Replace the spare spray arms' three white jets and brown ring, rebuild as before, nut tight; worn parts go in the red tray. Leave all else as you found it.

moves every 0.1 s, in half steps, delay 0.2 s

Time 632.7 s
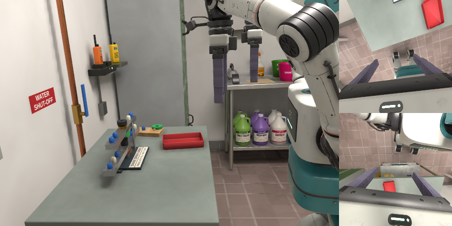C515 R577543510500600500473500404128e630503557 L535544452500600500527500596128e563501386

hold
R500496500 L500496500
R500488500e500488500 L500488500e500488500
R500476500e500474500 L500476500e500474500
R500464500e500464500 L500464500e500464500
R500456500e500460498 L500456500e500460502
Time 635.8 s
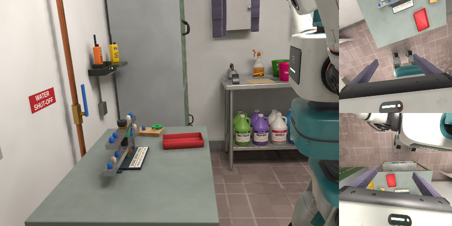C515 R577500511500600500472500404128e630460557 L535502453500600500528500596128e562459387

R495502505 B541498445
B538498449
B529499461
B515500479
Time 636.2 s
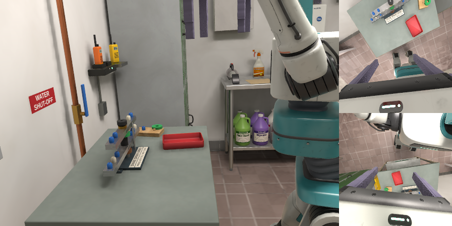C515 R570500524500600500458500409128e630460561 L520502473501600500542500591128e541459401

R503498497 B503500497
L504498494 B498500511
B499500520
B500500529
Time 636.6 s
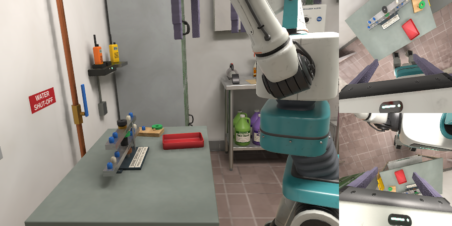C515 R569500528500600500454500411128e630460563 L516502480501600500546500589128e529459411

B500500538
R497500499 L501500497 B500500547
L503498495 B500500554
B500500561
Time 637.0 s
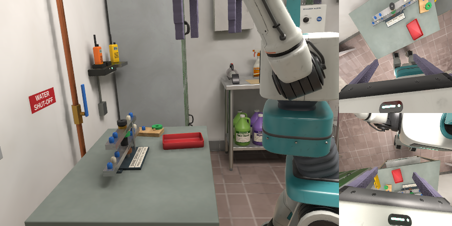C515 R562500524500600500463500407128e622460564 L514502471501600500537500593128e534459404

B501500566
B501500571
B500500575
B500500578
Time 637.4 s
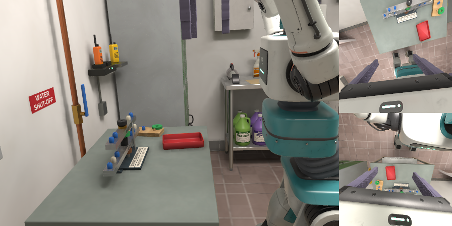C515 R551500514500600500481500402128e602460565 L515502452500600500519500598128e546459391

B500500579
B500500578
B500500577
B500500575
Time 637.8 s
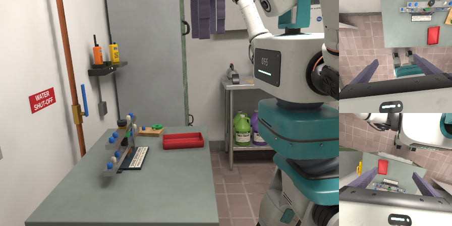C515 R540500499500600500506500400128e578460561 L520502430500600500495500600128e565459378

B500500572
B500500568
L500500500 B500500562
B500500555
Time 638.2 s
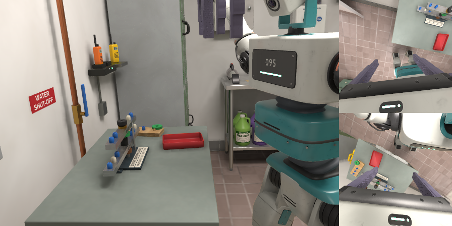C515 R534500483500600500528500404128e556460551 L529502411500600501472499596128e585459371

B500500547
B500500539
L499500502 B500500530
B500500521
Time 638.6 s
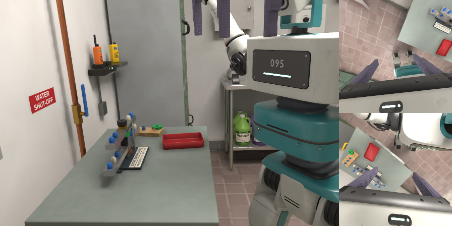C515 R532500471500600500543500410128e542460541 L539502399500600501457500590128e602459368

B500500512
R501500503 L499500502
hold
hold
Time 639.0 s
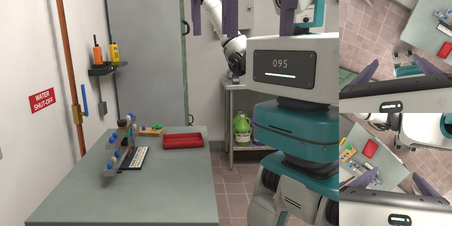C515 R531500466500600500548500412128e536460536 L542502396500600501452500588128e608459368

hold
hold
E493501
E472504
E439508
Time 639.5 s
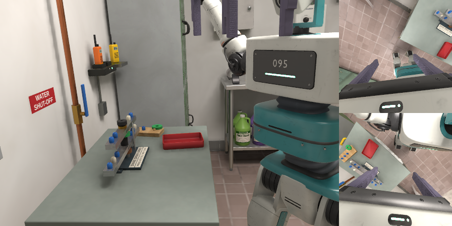C515 R531500467500600500548500412128e536460537 L542502396500600500452500588128e608459368

E406513
E383516
E375517
E384516
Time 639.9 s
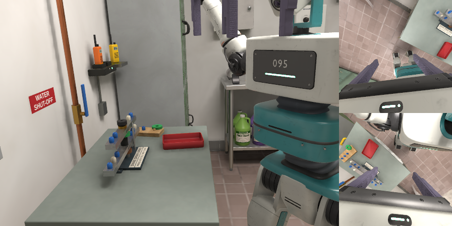C515 R531500467500600500548500412128e536460537 L542502396500600500452500588128e608459368

E408512
E444507
hold
hold
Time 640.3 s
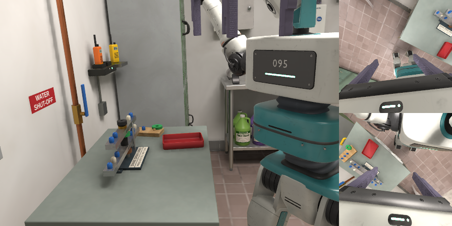C515 R531500467500600500548500412128e536460537 L542502396500600500452500588128e608459368

hold
hold
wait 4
R502502498497504497500
R503502493492508494500
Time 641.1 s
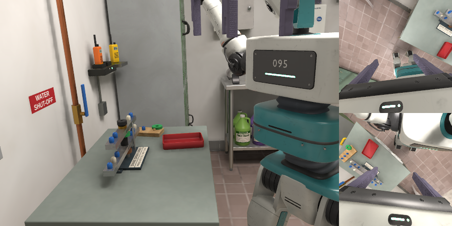C515 R531500467500600500548500412128e536460537 L542502396500600500452500588128e608459368

R504504491490512492500
R507504486487518489500e504506518
R511502483484522483500e505508523
R510500479479526480500e502512528
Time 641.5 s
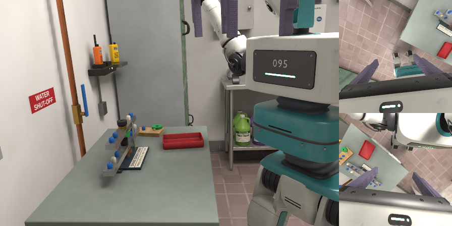C515 R532501465504600495543494410128e536461538 L542502396500600500452500588128e608459368

R509498475476530477500e501516531
R510494471475534471500e501520533
R509488465474540465500e500522535
R506480462470544459500e499526539
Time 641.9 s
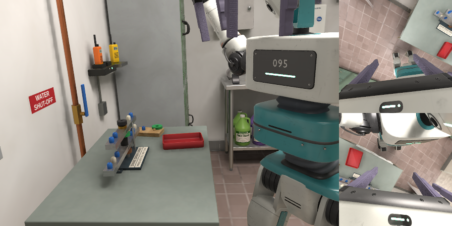C515 R534501461516596478522475406128e537463544 L542502396500600500452500588128e608459368

R501470461469548454500e499530543
R493460461468550448500e500534545
R485450462468552440500e498538546
R472440465468554429500e498544546
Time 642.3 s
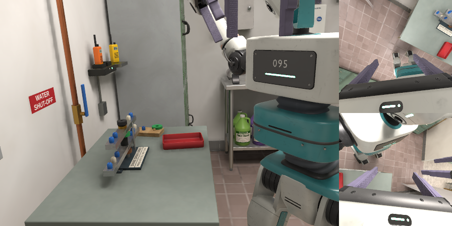C515 R535497453532581450480455413128e536469552 L542502396500600500452500588128e608459368

R456432469466554420500e498550546
R437426477466554411500e496554544
R420426489468552403500e493558543
R400434502468548394500e493564541
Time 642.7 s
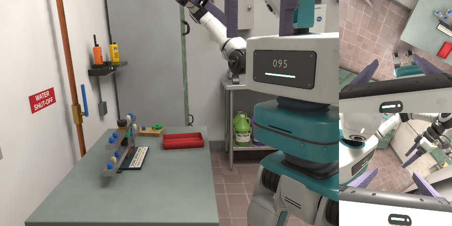C515 R529484445539544419426463444128e536478562 L542502396500600501452500588128e608459368

R380450513468544384500e490570537
R362474523468540376500e489574533
R351504529469536370500
R349542530469530363500
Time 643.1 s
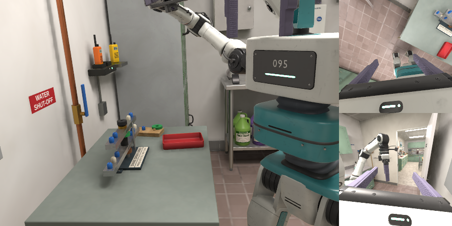C515 R507469445520496402406528480128e534492571 L542502396500600501452500588128e608459368

R354582526470524357500
R366620522472520355500
R386652513474518354500
R409672506476516356500
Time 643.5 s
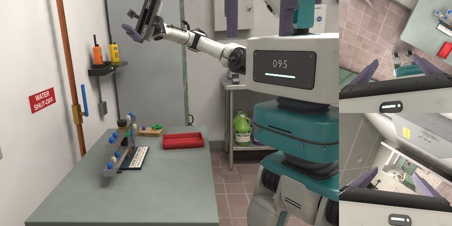C515 R475478451478474406473594480128e531509576 L542502396500600500452500588128e608459368

R431674503480518363500
R446658508483524379500e477550487 Le500498500
R453630519487528396500e479530486
R455600528489530414500e481516488
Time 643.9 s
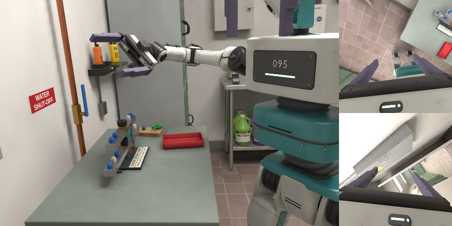C515 R454514453449499414566563460128e526525575 L542502396500600500452500588128e608459368

R460588533493530424500e481510488
R467574534493532432500e481504488
R475568534493534434500e479500486
R484564536496534437500e481498488
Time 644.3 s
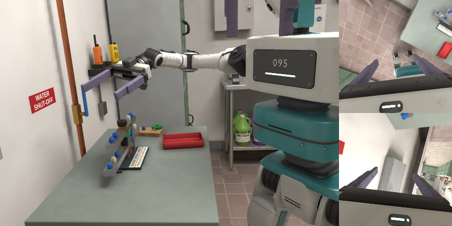C515 R444538458442531425580505440128e522530572 L542502396500600500452500588128e608458368

R492558537497534439500e480496486
R500556535498536443500e480494486
R506550536500536447500e480490486
R510542537503536448500e482486485 Le498500500
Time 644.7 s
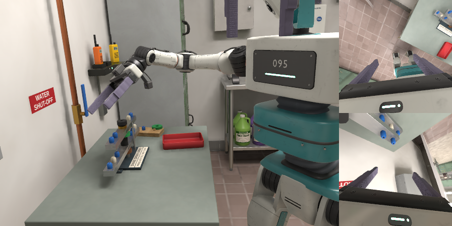C515 R440553466445556438554467423128e518529569 L542502396500600500452500588128e608459368

R515536540504536452500e483484487
R519530541504538456500e487482487 Le500500498
R522522542507538457500e487480487 Le500502500
R522514544508536461500e489480486
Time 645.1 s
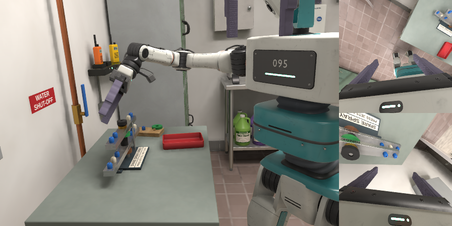C515 R443562474457577452515454412128e514527566 L542502396500600500452500588128e608458368

R522510544509536465500e491476488
R524506544511536469500e492478490
R528504551514536470500e494478491
R527498547511534475500e499478496
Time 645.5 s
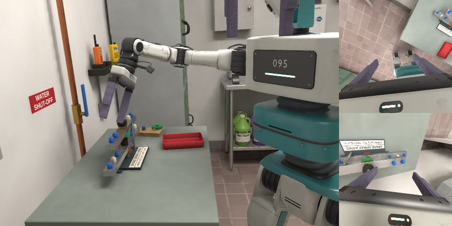C515 R447566483470589467476459412127e512522564 L542502396500600500452500588128e608459368

R524492542511532477500e496478493
R523490538512530479500e496480493
R523488538510528481500e499478494
R520486536511526483500e499480494
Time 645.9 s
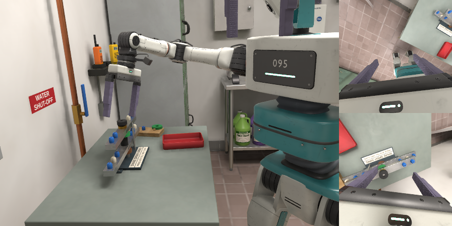C515 R453565494482597482447475419128e511517562 L542502396500600500452500588128e608459368

R518486533511524485500e499486496
R517486529510520488500e502484498
R516486527508518490500e504486501
R515488521506516492500e502490500
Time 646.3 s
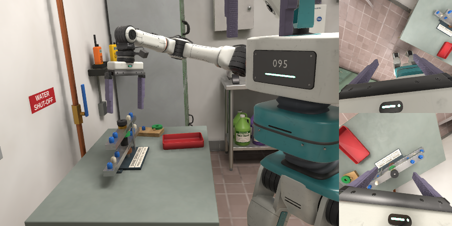C515 R458563501492599492429489431128e511513561 L542502396500600500452500588128e608459368

R512490518507512494500e502492500
R507492515505510495500e502492500
R506494509503508495500
R504496507
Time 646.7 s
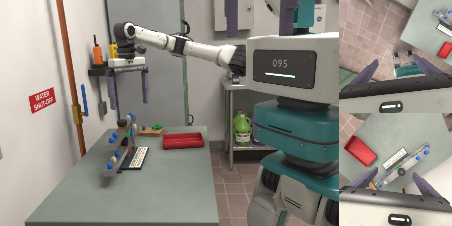C515 R461560507498600498420497440128e512511561 L542502396500600500452500588128e608459368

R501498504502502500500
R500500500
hold
hold
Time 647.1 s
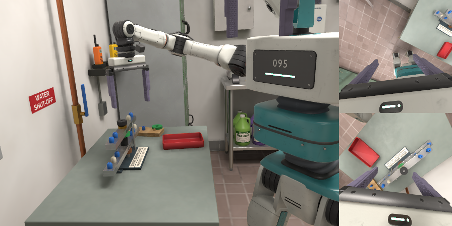C515 R462559508500600500418500443128e512510561 L542502396500600500452500588128e608459368

R499484506500502500500 L503500485500496500500e499508486
R500464516500504500500 L505500468500490500500e500516471
R496440530500508500500 L509500447500482500500
R494426546500512500460 L513500431500474500500
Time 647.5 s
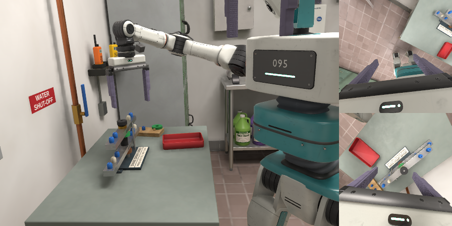C515 R462558509500600500417500444128e512510561 L542502395500600500451500587128e608459367

R493422559500514500460e511480504 L518500426500472500500
R493426567500514500460e520462506 L521500430500474500500
R492434576500514500500e531452509 L518500443500480500500
R491448586502514502460e535452511 L514500462500486500500
